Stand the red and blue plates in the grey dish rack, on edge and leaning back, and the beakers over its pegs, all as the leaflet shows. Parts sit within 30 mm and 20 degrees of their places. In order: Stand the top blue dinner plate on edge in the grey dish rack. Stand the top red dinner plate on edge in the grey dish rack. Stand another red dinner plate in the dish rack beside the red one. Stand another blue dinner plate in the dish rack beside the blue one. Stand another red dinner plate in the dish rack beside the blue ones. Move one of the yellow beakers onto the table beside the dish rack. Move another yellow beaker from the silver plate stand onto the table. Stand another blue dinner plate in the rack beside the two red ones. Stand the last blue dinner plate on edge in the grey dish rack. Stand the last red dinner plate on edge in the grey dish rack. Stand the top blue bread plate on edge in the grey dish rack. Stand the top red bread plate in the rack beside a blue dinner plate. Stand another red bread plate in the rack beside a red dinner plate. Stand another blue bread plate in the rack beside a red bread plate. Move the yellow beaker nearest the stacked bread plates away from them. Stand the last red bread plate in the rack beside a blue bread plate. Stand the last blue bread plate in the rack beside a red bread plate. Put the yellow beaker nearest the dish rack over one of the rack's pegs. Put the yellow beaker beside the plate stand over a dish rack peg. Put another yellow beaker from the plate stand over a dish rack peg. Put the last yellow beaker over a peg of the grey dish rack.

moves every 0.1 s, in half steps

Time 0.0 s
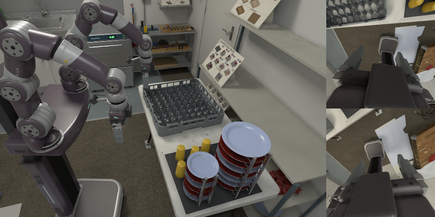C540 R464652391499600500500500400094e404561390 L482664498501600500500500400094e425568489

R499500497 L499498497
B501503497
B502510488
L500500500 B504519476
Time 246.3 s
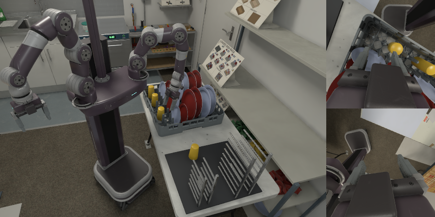C540 R369664410500600500430500428094e398572463 L516731524475594475440506580066e525608537

L563502417487462506500
L561510426489462505500
L561516433491462506500
L557516439492462504500
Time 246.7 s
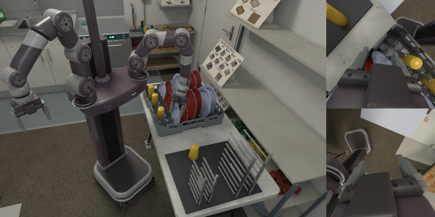C540 R369664410500600500430500428094e398572463 L530733506481590462419507558068e529612529

L552514443492462504503
L549506441494460506500
L550498432493460507500
L550488421491462506500
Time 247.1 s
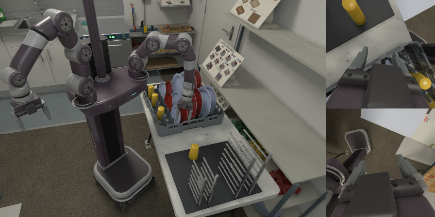C540 R369664410500600500430500428094e398572463 L540735493488588454406505534071e531616523

L551482409491466506500
L548484402489468505500
L546490398491470503500
L538508400492476502500
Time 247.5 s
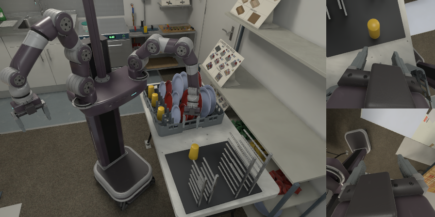C540 R369664410500600500430500428094e398572463 L550732473496585447401502511071e531618513

L529526406493480503500
L517538427495486504500
L508538448496490502500
L502524472
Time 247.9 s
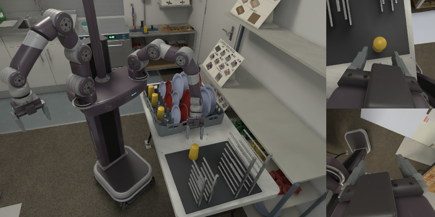C540 R369664409500600500430500428094e398572463 L555739457499583444400499501071e531627503

hold
hold
hold
hold
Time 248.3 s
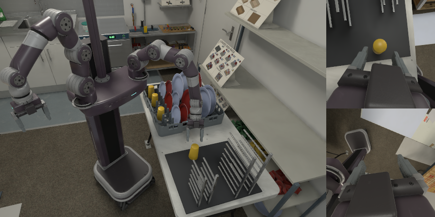C540 R369664410500600500430500428094e398572463 L555740456500583444400500500071e531628502

L502520482
L502540465
L501548462
L501540469
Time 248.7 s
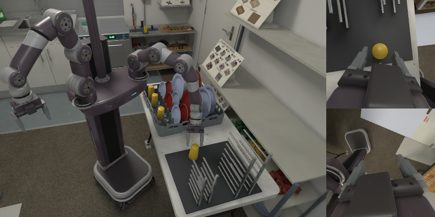C540 R369664410500600500430500428094e398572463 L555747451499583444400500500071e531635498

L500532478
L499524483
L501514491
hold
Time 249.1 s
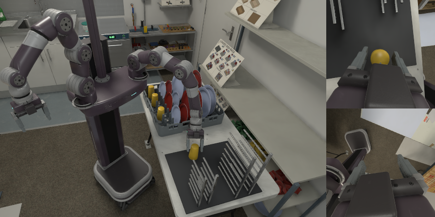C540 R369664410500600500430500428094e398572463 L555753447500583444400500500071e531641495

hold
L499498502501500498460
L499498502500500500460
L497498501500500500460
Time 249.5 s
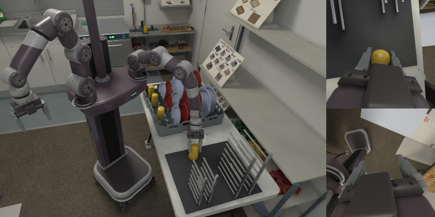C540 R369664410500600500430500428094e398572463 L555753447500583444400500500049e531641495

L499498502500500500490
L499498502500500500490
L499498502500500500490
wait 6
L498498503
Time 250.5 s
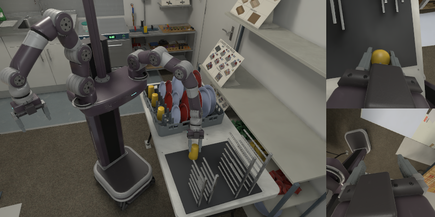C540 R369664410500600500430500428094e398572463 L555753447500583444400500500048e531641495

hold
hold
hold
L496476502
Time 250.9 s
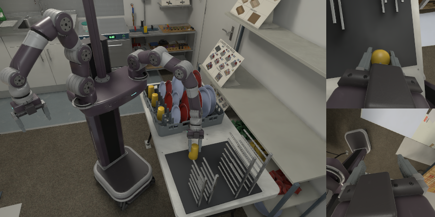C540 R369664410500600500430500428094e398572463 L555753447500583444400500500048e531641495

L496452502
L494426508498504499500
L488412518497508498500
L471414543496512499500
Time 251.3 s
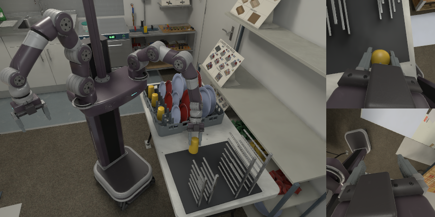C540 R369664410500600500430500428094e398572463 L554740448500582443400501502048e529629497

L456424567497516501500
L445444583499518502500
L439462592501518503500
L433476597502518504500
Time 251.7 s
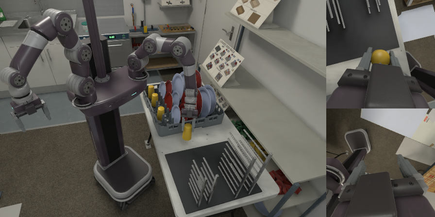C540 R369664410500600500430500428094e398572463 L544727464494582443401502513048e527615508

L431482596502518504500
L429484597502518504500
L427484596502516501500
L424482593502516501500
